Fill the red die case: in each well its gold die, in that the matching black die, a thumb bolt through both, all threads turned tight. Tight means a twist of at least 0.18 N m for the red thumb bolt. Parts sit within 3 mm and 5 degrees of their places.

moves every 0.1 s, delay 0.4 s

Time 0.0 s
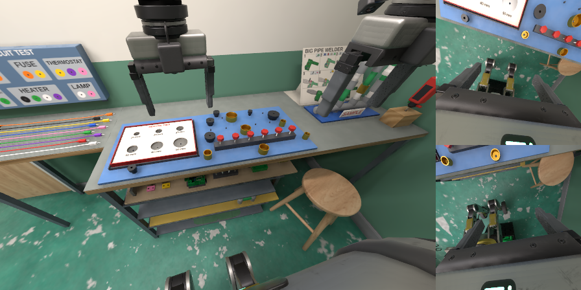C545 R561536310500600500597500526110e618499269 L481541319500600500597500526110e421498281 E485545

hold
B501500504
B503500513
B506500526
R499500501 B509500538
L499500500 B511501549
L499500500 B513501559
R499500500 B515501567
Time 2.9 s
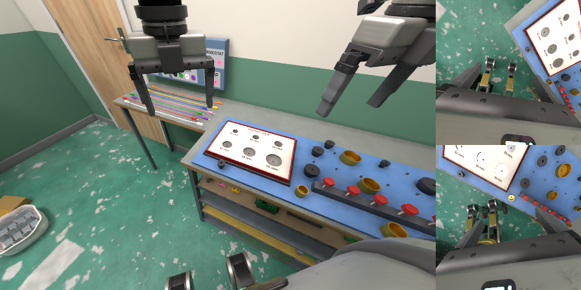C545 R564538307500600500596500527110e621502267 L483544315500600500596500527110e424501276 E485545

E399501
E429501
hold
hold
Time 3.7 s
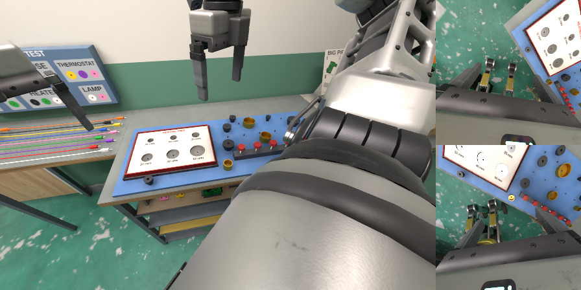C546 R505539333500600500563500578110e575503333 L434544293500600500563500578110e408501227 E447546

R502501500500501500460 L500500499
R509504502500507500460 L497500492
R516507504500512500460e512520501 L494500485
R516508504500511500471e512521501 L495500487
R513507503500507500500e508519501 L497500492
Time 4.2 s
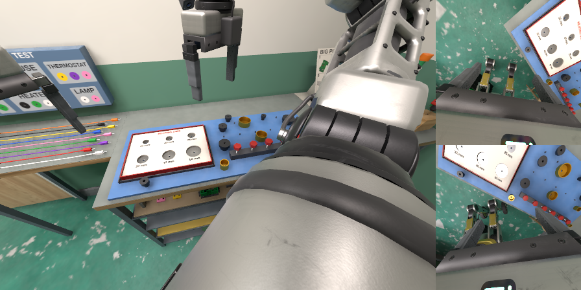C546 R502539333500600500561500579093e572503335 L433544291500600500560500580110e408501224 E447546

R512506503500505500500 L498500494
R512505503500505499500 L498500494
R512505503500506499500e504521503 L498499494
R511506503500505500500e506516499 L498500494
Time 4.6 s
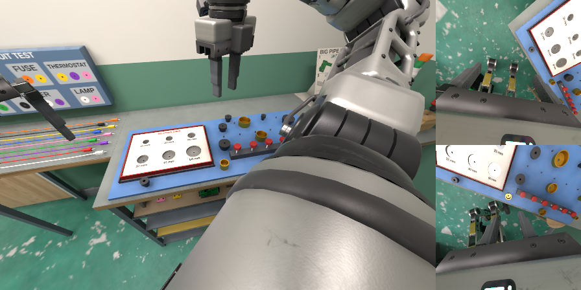C546 R503541333500600500572500570041e571509334 L426543285500600500561500579110e400501219 E447546

R510505503501504500500e507511497 L498500495
R511505502500504500500e510505493 L498500495
R511505502500504499500e514498489 L498500495
R511505502500504500500e517489483 L498500496
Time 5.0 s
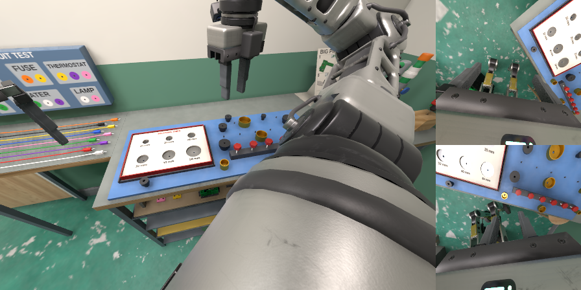C546 R513545336500600500577500563041e578521337 L430544283500600500560500580110e404502217 E447546

R511506503500504500500 L498500496
R511505503500504500500 L498500495
R511505502500504500500 L498500495
R511505502500504500500 L498500496
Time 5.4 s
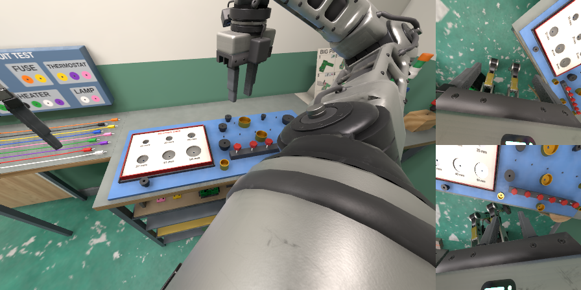C546 R518547337500600500581500559041e584521332 L429544281500600500560500580110e403502215 E447546

R515507504500505500500 L498500494
R528513507500510500500 L496500488
R539519509500514500500 L494500483
R544521510500516500500 L493500481
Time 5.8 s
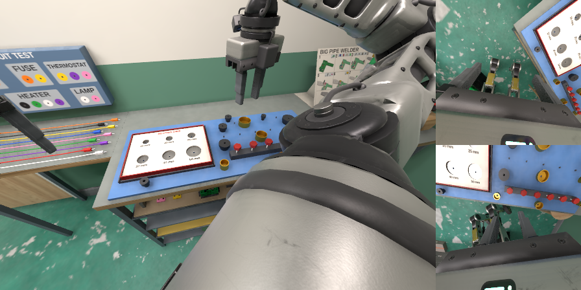C546 R518548336500600500585500553041e586515322 L423543278500600500561500579110e397501212 E447546

R545521511500516500500 L492500481
R545521511500516500500e514505464 L492500481
R544521511501516499500e511508470 L493500481
R544521511501516499500 L493500482
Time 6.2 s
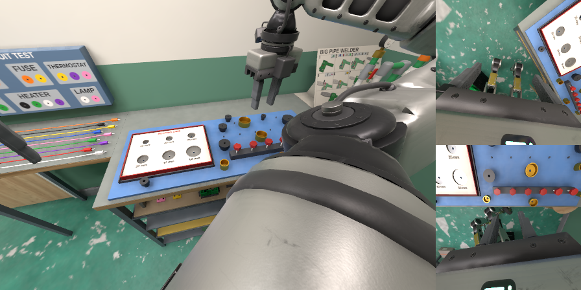C546 R534556340500600500593500536041e595511304 L421543272500600500561500579110e395502205 E447546

R544521510500516499500 L492500482
R544521510500516500500 L493500481
R544522511500516500500 L493500481
R545521511500516499500 L493500481e499502480
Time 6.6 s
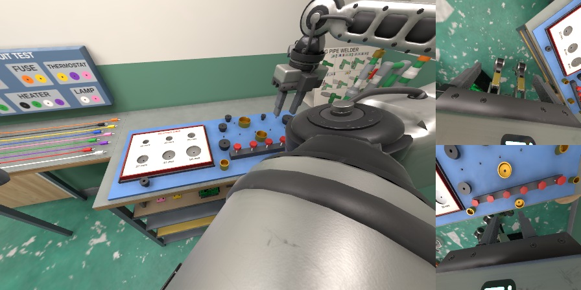C546 R551564344500600500599500515041e599513292 L418543264500600500561500579110e393503199 E447546

R544521511500516499500 L494500484e500500482
R544521511500516500500 L496500491
R544521511500516499500
R544521511501516499500 L500500500
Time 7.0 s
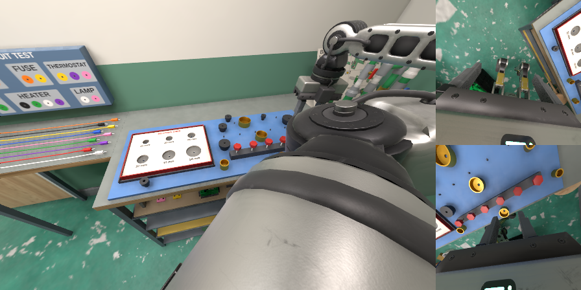C546 R578576351500600500599500488041e606516285 L419544256500600500560500580110e397506189 E447546

R542521511501516499500
R539519510500516500500
R534516509500516500500
R527513507501516499500
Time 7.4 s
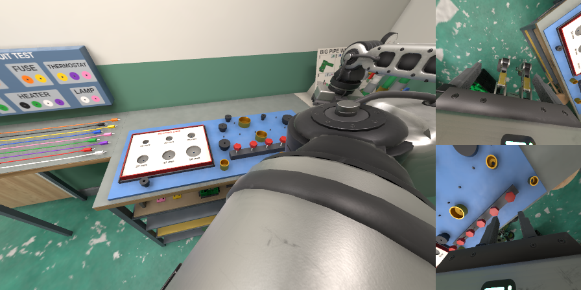C546 R590583353500600499594500466041e602516282 L413543253500600500561500579110e391505186 E447546

R520510505500515499500
R514506503500513500500
R508504502500509500500
R503501501500505500500
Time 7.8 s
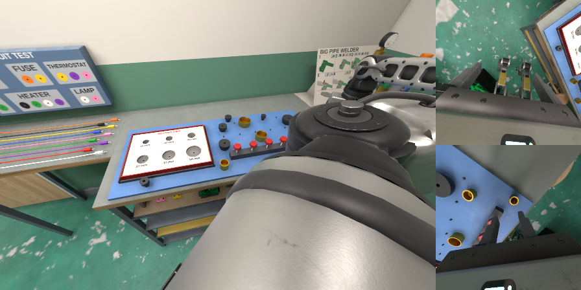C546 R608592357500600500581500442041e602520287 L413543253500600500561500579110e391505186 E447546

hold
R500500500
hold
hold
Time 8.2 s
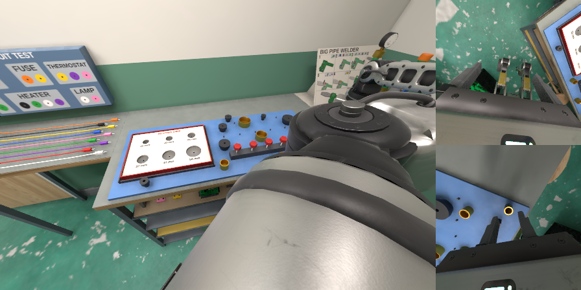C546 R612594358500600500572500431041e602521289 L413543253500600500561500579110e391505186 E447546

R499508498
R498516497
R498521498
R499522499
R500520500
R500516500
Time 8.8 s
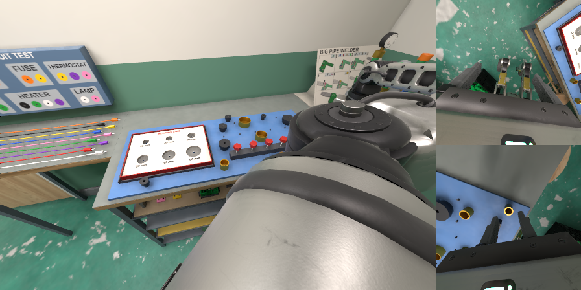C546 R612595357500600500572500431041e602522289 L413543253500600500561500579110e391505186 E447546

R500511500
R500507500
hold
hold
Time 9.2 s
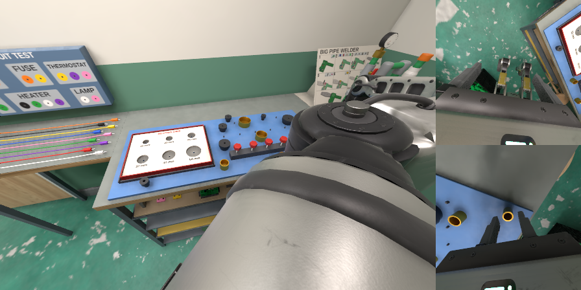C546 R611604357500600500572500431041e602525290 L413543253500600500561500579110e391505186 E447546

hold
R500500500500500499460
hold
hold
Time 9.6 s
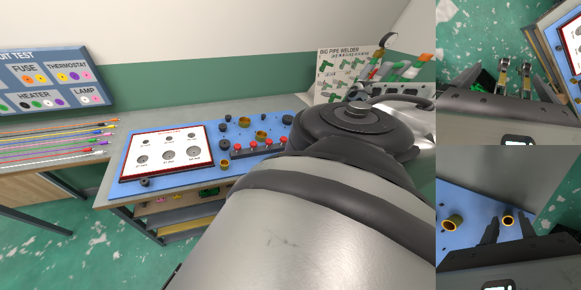C546 R611608357500600500572500431041e602526290 L413543253500600500561500579110e391505186 E447546

hold
R500494500
R500485500
R498474500500499500500e501493493
R495464500500497501500
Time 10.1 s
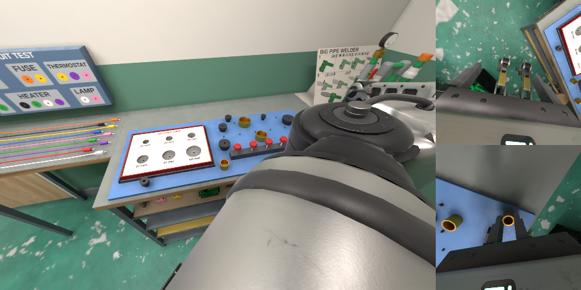C546 R612608357501600500572499431022e602526291 L413543253500600500561500579110e391505186 E447546

R485463500500495501500
R470468500500494500500
R458478500500494500500
R451490500500494500500
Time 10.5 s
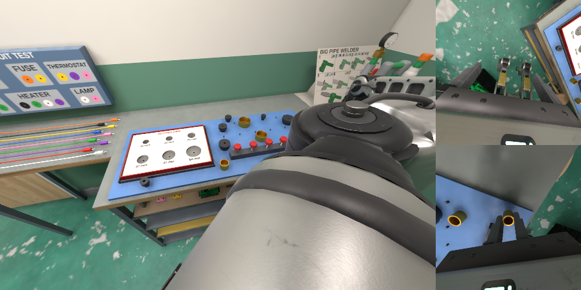C546 R611601357501600500572499431022e602524289 L413543253500600500561500579110e391505186 E447546

R449499500500495500500e498497506
R448503501500495501500e497501513
R448504501500494501500e497501515
R448504500500494500500e496501519
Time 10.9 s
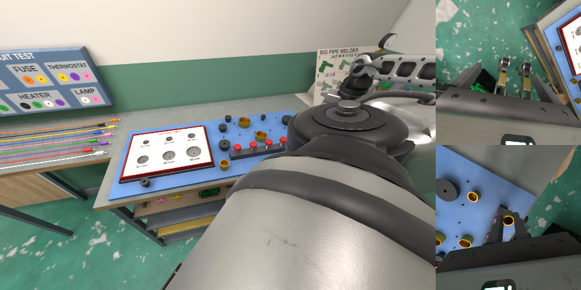C546 R597588357500600500579500438022e601516287 L413544253500600500561500579110e391505186 E447546

R448504500500494500500
R448504501500494501500
R448505500500495501500
R448505500500495500500
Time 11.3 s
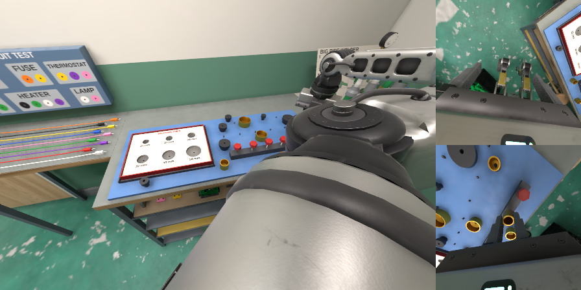C546 R581589360500600500583500445022e605517294 L418544254500600500560500580110e397506187 E447546

R448504501500494500500e485511535
R449504501500494500500e482514536
R449504500500494501500e480514535
R448504500500495501500
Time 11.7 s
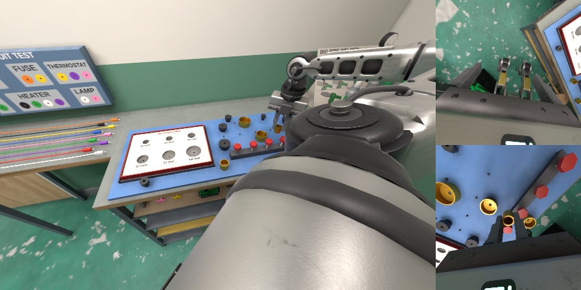C546 R554590358500600500587500452022e597517303 L413543253500600500561500579110e391505186 E447546

R448504501500495500500
R449505500500494500500
R448504500500494500500
R448504501500494500500
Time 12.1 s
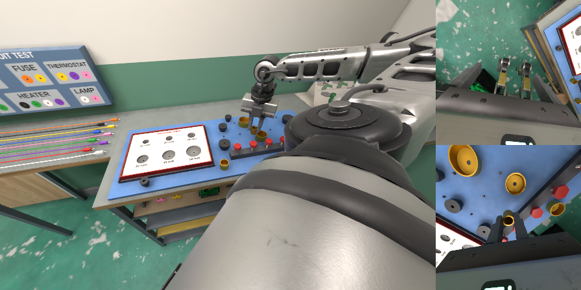C546 R535593360500600500592500460022e594523321 L418544254500600500560500580110e397506187 E447546

R448504500500494500500
R448504500500495501500
R448504500500495501500
R448504501501494500500
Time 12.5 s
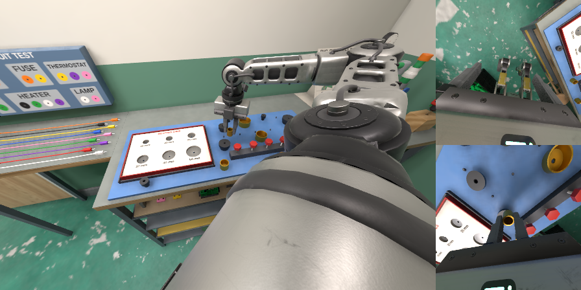C546 R505594359501600500595499468022e570532338 L413543253500600500561500579110e391505186 E447546

R449504500501494500500
R449504500500494501500e452509508
R448504501500494501500e450505505
R448504501501495500500
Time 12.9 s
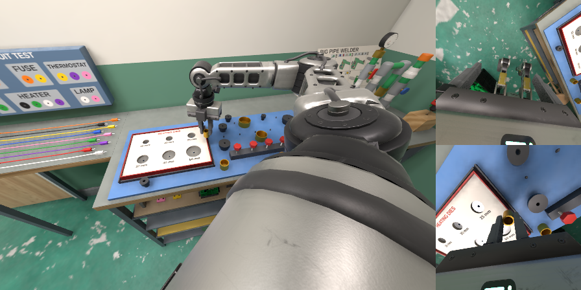C546 R482596359500600500597500476022e550539347 L413543253500600500561500579110e391505186 E447546

R448504500501495500500
R448504500500494501500
R451504500500494501500
R456504500500494500500
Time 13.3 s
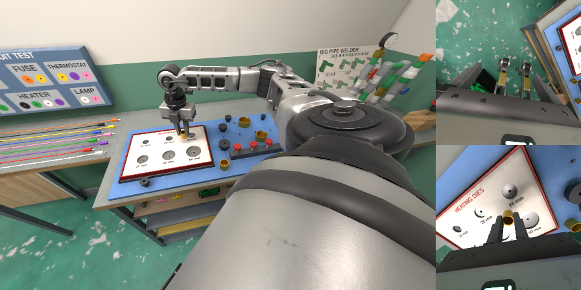C546 R459598360500600500599500485022e527543350 L413543253500600500561500579110e391505186 E447546

R462503501501494500500
R470502501501495501500
R479502501500495501500
R487501501500496501500
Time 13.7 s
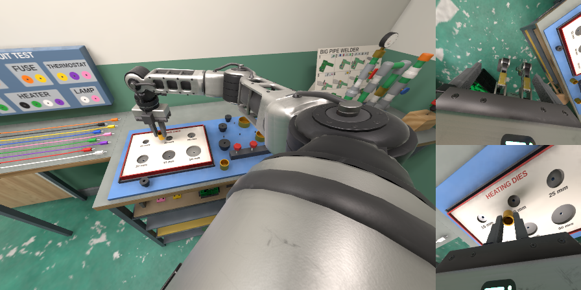C546 R441600361501600499600499494022e509545347 L418544254500600500560500580110e397506187 E447546

R493500500500497500500
R497500500
hold
hold
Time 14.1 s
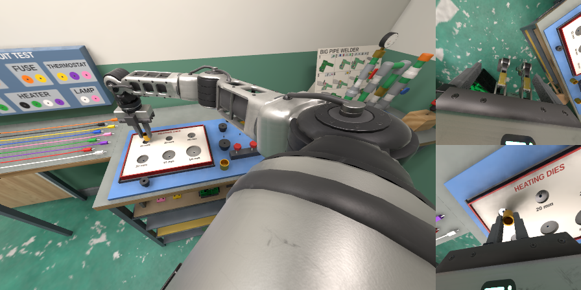C546 R430601362500600500600500502022e499545343 L418544254500600500560500580110e397506187 E447546

hold
hold
R500503500
R500505499
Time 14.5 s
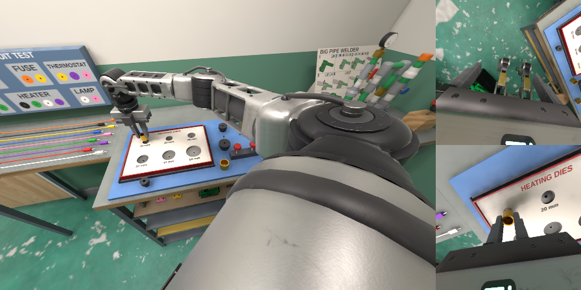C546 R428601362500600500600500504022e497544342 L418544254500600500560500580110e397506187 E447546

R500507499
R499506499
R499506500
R500507500
R501507500
R501505500
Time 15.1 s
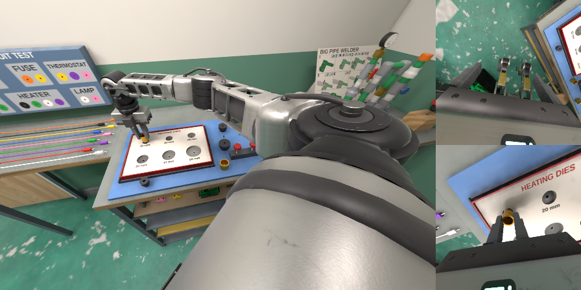C546 R428604361500600500600500504022e497546342 L418544254500600500560500580110e397506187 E447546

R500502500
hold
hold
R500500500500500501522
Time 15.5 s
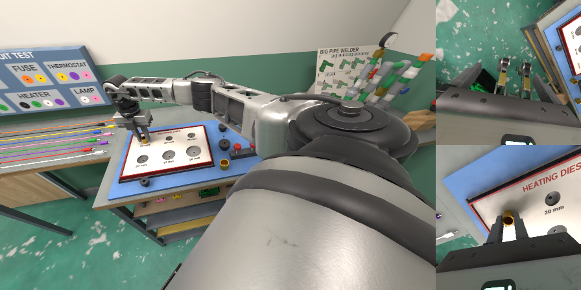C546 R428607361500600500600500504022e497547342 L418544254500600500560500580110e397506187 E447546

hold
R500500500500500500500
hold
R500495500500501500500
R501485501500503500500
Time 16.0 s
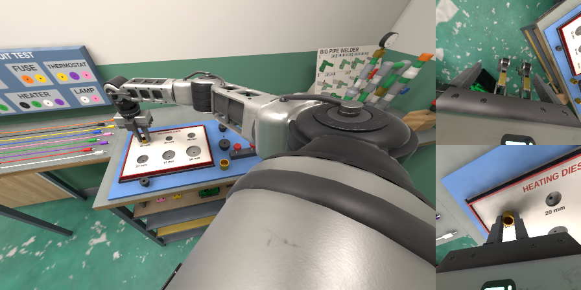C546 R428607361500600500600500504037e498547342 L418544254500600500560500580110e397506187 E447546

R509479502500507500500
R523478503500511500500
R536483505500514500500
R545490506500515500500
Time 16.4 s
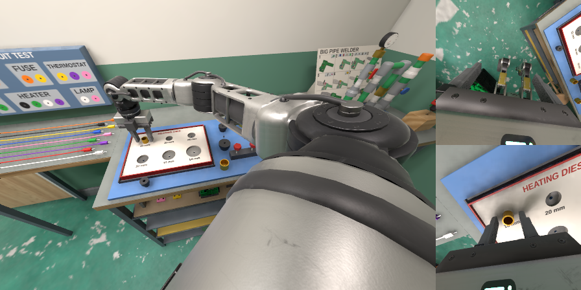C546 R428605361500600500600500503044e498546342 L418544254500600500560500580110e397506187 E447546

R550496506500515499500
R551498507500515500500
R551500507499515500500
R550500507499514500500
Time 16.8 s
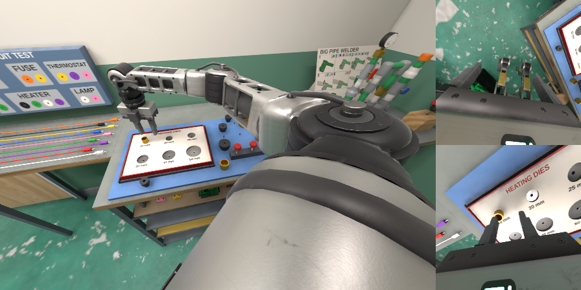C546 R440597363500600500599501485044e514544349 L418544254500600500560500580110e397506187 E447546

R550500506499514499500
R550499507500515499500
R551500507500515499500
R551500507500515500500
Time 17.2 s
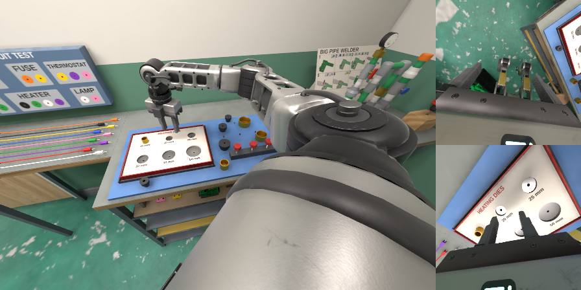C546 R462596366499600500593501463044e536543352 L418544254500600500560500580110e397506187 E447546

R550500507500515500500
R550499507499514500500
R550499506499514500500
R550500507500515500500
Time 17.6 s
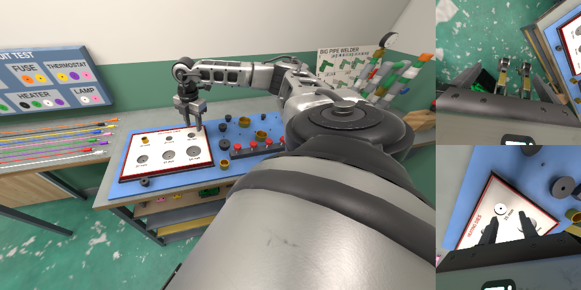C546 R482596368500600501584500446044e552540350 L418544254500600500560500580110e397506187 E447546

R551500507500515499500
R551500507500515499500
R550499507500514500500
R550499506500514500500
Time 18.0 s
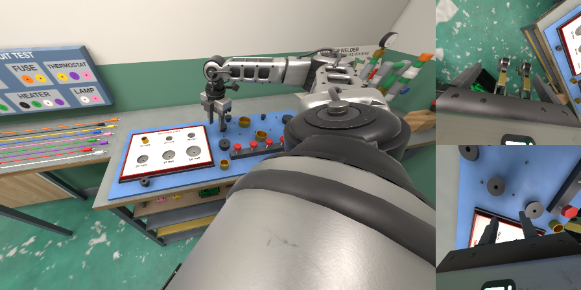C546 R507595371500600500568500426044e575533340 L418544254500600500560500580110e397506187 E447546

R551500507500515500500e522488476
R551500507500515500500e519491477
R550499507500515500500e516492479
R550499507500515500500e513492481
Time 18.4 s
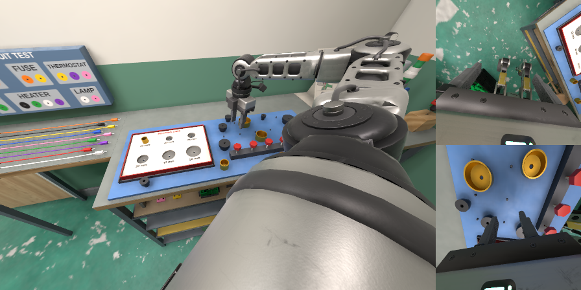C546 R526595374500600500552500415044e584527333 L418544254500600500560500580110e397506187 E447546

R550500507500514500500e510493484
R551500507500514499500e509495485
R551499507500515499500e508497486
R550499507500515500500
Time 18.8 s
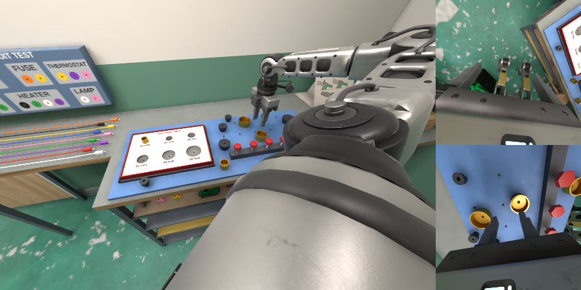C546 R551595377500600500528500404044e594521320 L418544254500600500560500580110e397506187 E447546

R548500506500515500500
R543500506500514500500
R537499505500514500500
R529499504500515499500
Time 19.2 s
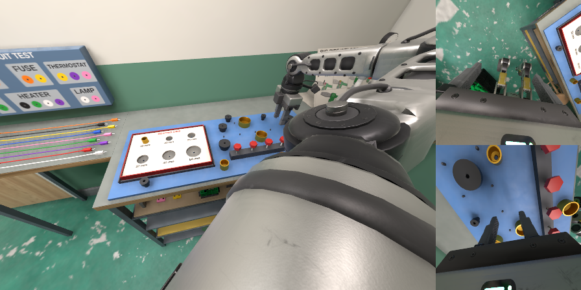C546 R567594377500600500508500400044e593519313 L413543253500600500561500579110e391505186 E447546

R521500503500514499500
R513500502500511500500
R507500501500507500500
hold
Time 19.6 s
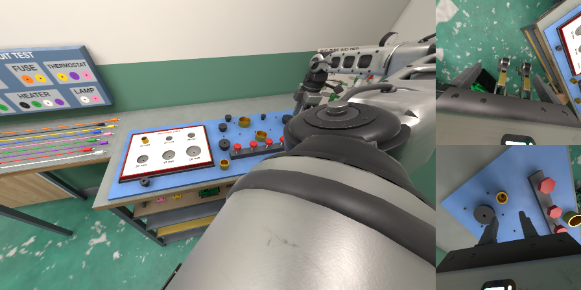C546 R592595382500600500484500401044e598520313 L418544254500600500560500580110e397506187 E447546

hold
hold
hold
hold
